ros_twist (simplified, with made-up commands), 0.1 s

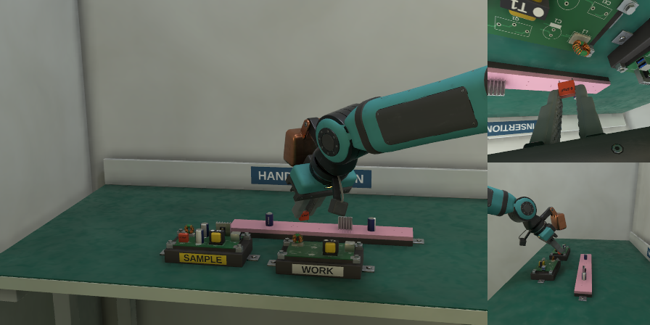R 309 377 94, 41 51 -76, -78 63 0, 17. Camera -851 -83 491, 87 44 -24, 44 -90 -2

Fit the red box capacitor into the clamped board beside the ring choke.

twist: {linear: {x: -0.114, y: -0.014, z: 0.003}, angular: {x: -0.05, y: -0.06, z: -0.71}}
gripper: {position: 0.000}
